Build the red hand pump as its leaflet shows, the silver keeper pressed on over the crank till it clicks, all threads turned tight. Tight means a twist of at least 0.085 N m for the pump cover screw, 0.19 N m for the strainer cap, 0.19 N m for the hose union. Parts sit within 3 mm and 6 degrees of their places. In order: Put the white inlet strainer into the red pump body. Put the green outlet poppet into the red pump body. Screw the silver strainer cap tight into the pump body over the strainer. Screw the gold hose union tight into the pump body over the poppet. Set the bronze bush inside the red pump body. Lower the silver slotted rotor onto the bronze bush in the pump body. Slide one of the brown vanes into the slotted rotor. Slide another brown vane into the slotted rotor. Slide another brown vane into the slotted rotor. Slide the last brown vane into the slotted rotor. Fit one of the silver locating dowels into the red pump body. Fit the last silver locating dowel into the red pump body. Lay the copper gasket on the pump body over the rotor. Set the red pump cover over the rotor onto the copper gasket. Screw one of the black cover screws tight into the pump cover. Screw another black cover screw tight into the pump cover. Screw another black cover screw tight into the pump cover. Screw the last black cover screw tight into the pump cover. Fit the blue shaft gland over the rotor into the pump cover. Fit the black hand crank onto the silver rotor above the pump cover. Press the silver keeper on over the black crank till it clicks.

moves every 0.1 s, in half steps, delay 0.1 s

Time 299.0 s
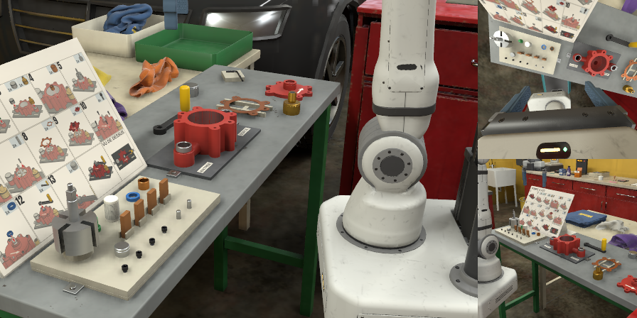C526 R475560505499600500506500600110e565512487

hold
B501500495
B502500482
B504500462
R500500503 B506500441
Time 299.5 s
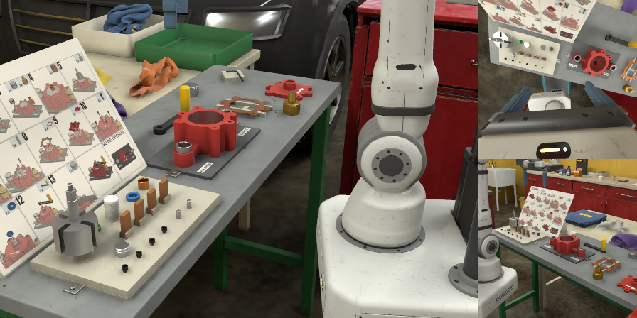C526 R475560506499600500508500600110e565512487

B508499423
B509499412
R501500501 B509499406
B508498407
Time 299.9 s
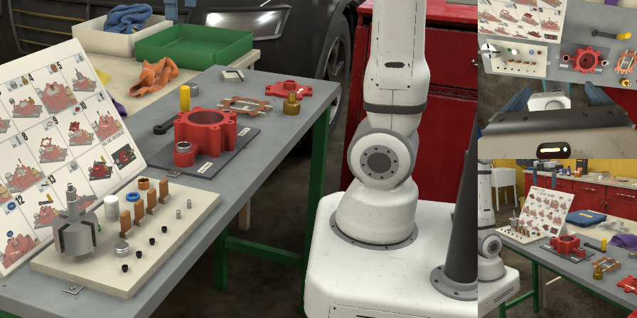C526 R476560522499600500522500598110e562512490

B507498413
B505497429
B503497451
R499500497
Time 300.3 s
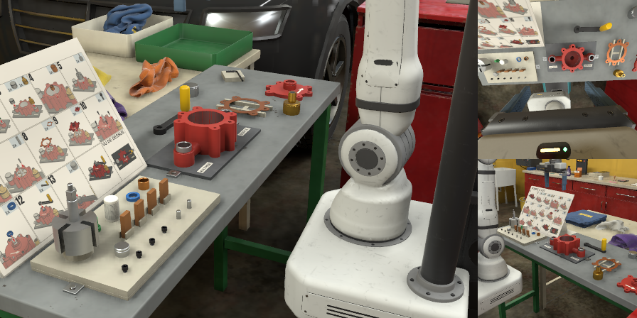C526 R480560539499600500537500593110e560512493

hold
R499500497
hold
R498500499
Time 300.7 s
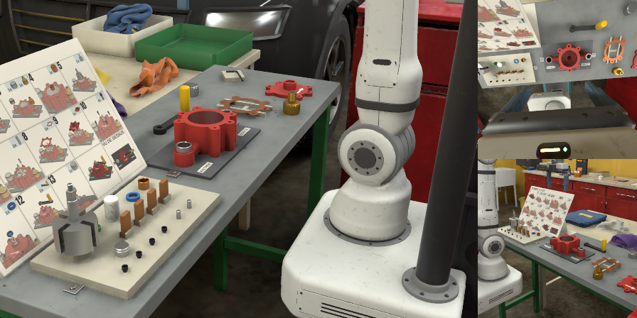C526 R481560541499600500540500592110e560512493

hold
hold
hold
R487502475500500500460 B500500500
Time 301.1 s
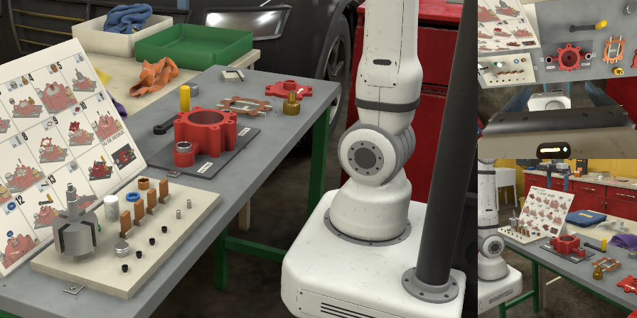C526 R481560541499600500540500592110e560512493

R474506446500500500460
R458520415500500500460
R448536397
R444552385499498502460
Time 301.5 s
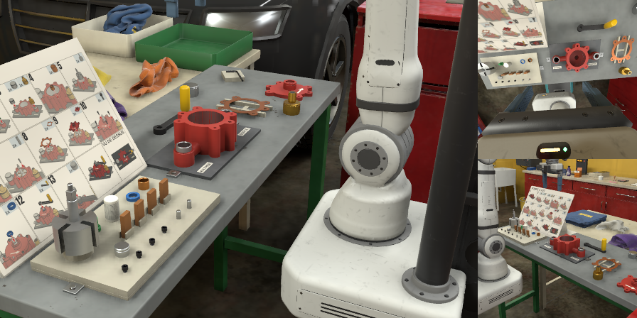C526 R476562529499600500540500592096e560512493

R444560382499498502460
R445566384497498501460
R445572388497500501464
R445578391
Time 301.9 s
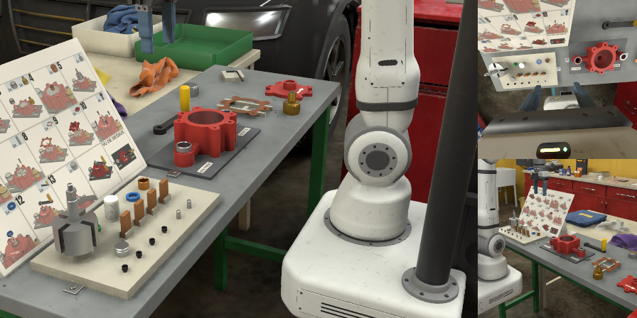C526 R464575506499600500539500592060e557513492

R447582392
R450588396
R454596403499498502500
R462608417
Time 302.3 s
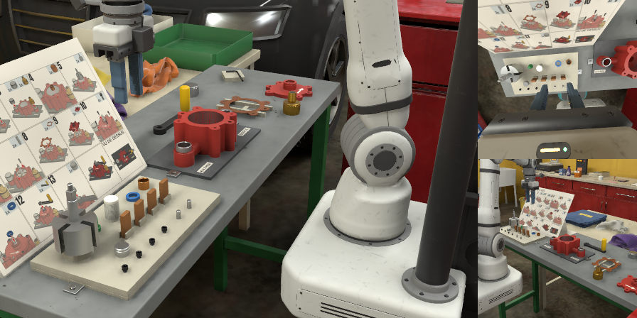C526 R454592485499600500540500592037e546514490

R468618433
R476618455
R486610473
R494590487
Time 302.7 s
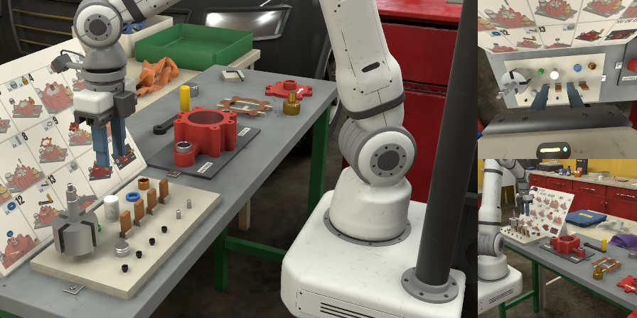C526 R448614473499600500539500592037e533517486

R499568494
R501538498
R500514500
hold
